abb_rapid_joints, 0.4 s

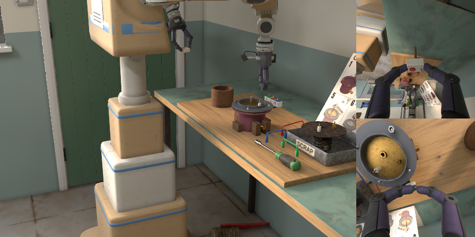R joints 93 30 -113 87 -68 3 79, 426 -265 143, 1 1 -100, 38 93 1, 4, tips 0 -11 130, 0 9 131. L joints 84 71 -91 124 -59 6 -22, 331 269 218, 12 -47 -88, 97 26 0, 31, tips 0 24 146, 0 -23 146. Torso joints 625. Base. Camera -440 -1599 591, 34 88 -34, 93 -37 -1
T_ROB_R: MoveAbsJ [92.9,29.9,-112.9,86.7,-67.8,3.1,79.3], vmax, fine, tool0;
T_ROB_R: g_MoveTo 4.2;
T_ROB_R: Set_thumb [0.0,-11.4,130.0];
T_ROB_R: Set_index [0.0,9.4,130.8];
T_ROB_L: MoveAbsJ [84.3,71.1,-90.7,123.8,-59.1,5.9,-22.3], vmax, fine, tool0;
T_ROB_L: g_MoveTo 30.6;
T_ROB_L: Set_thumb [0.0,24.0,145.6];
T_ROB_L: Set_index [0.0,-23.2,146.4];
Set_torso [625.2];
Set_base [0.0,0.0,0.0];

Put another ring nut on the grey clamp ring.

T_ROB_R: MoveAbsJ [91.7,45.4,-112.0,90.5,-68.7,0.6,88.8], vmax, fine, tool0;
T_ROB_R: g_MoveTo 0.0;
T_ROB_R: Set_thumb [0.0,-6.3,126.6];
T_ROB_R: Set_index [0.0,0.4,125.8];
T_ROB_L: MoveAbsJ [84.1,71.1,-90.8,123.6,-59.0,5.8,-22.6], vmax, fine, tool0;
T_ROB_L: g_MoveTo 15.7;
T_ROB_L: Set_thumb [0.0,12.2,141.8];
T_ROB_L: Set_index [0.0,-7.1,140.8];
Set_torso [626.4];
Set_base [0.0,0.1,0.0];
